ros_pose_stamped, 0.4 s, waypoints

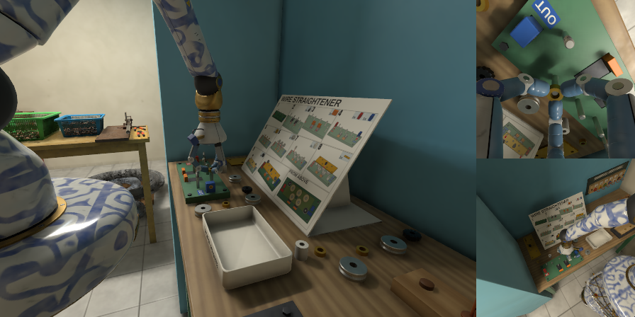R 417 259 48, 1 1 -100, -34 94 0, 16, tips 0 -17 131, 13 7 131, -13 7 131. Base. Camera 281 -360 280, 32 90 -29, 94 -33 1
pose: {position: {x: 0.4171, y: 0.2588, z: 0.0476}, orientation: {x: -0.170, y: 0.985, z: 0.002, w: 0.003}}
gripper: {position: 0.0156}
thumb: {thumb_x: 0.0000, thumb_y: -0.0168, thumb_z: 0.1314}
index: {index_x: 0.0134, index_y: 0.0074, index_z: 0.1314}
middle: {middle_x: -0.0134, middle_y: 0.0075, middle_z: 0.1313}
base: {forward: 0.0000, left: 0.0000, turn_left: 0.000}

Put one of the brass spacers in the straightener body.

pose: {position: {x: 0.4169, y: 0.2591, z: 0.0419}, orientation: {x: -0.170, y: 0.985, z: 0.003, w: 0.004}}
gripper: {position: 0.0009}
thumb: {thumb_x: 0.0000, thumb_y: -0.0156, thumb_z: 0.1310}
index: {index_x: 0.0093, index_y: 0.0051, index_z: 0.1293}
middle: {middle_x: -0.0092, middle_y: 0.0054, middle_z: 0.1294}
base: {forward: 0.0002, left: -0.0004, turn_left: 0.000}
